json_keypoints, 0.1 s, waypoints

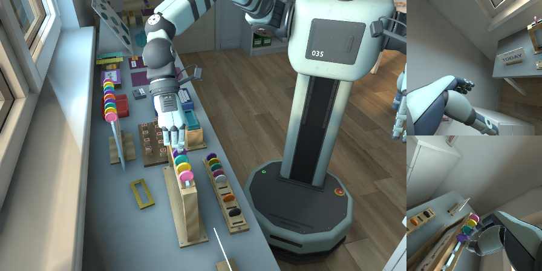R 633 -267 958, 5 3 -100, 81 58 6, 5, tips 12 26 105, 13 52 105, 6 37 62, -8 34 55. L 545 137 1072, 0 0 -100, -100 0 0, 81, tips 13 10 103, 18 -89 104, 3 -89 105, -11 -90 102. Base. Camera 1090 1 1395, -72 -33 -62, -39 92 -3
{"right": {"points": [627.3, -270.7, 1077.7, 622.8, -274.2, 957.1, 643.5, -259.5, 958.6], "thumb": [12.2, 26.4, 104.8], "index": [13.0, 52.2, 105.5], "middle": [5.6, 36.7, 62.1], "ring": [-8.1, 34.0, 55.4]}, "left": {"points": [545.1, 136.6, 1192.3, 494.6, 136.7, 1072.4, 595.2, 136.7, 1072.2], "thumb": [12.6, 10.3, 103.3], "index": [17.7, -89.0, 104.3], "middle": [3.4, -89.5, 105.3], "ring": [-10.6, -90.1, 102.1]}, "base": [0.0, 0.0, 0.000]}

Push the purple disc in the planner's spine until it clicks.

{"right": {"points": [629.7, -268.5, 1083.8, 622.8, -273.7, 963.1, 648.2, -255.6, 964.9], "thumb": [13.1, 20.7, 104.8], "index": [13.0, 57.9, 105.5], "middle": [5.6, 36.6, 61.3], "ring": [-8.1, 34.0, 55.5]}, "left": {"points": [545.5, 136.2, 1192.1, 495.2, 136.2, 1072.1, 595.8, 136.2, 1072.0]}, "base": [0.1, 0.0, 0.000]}
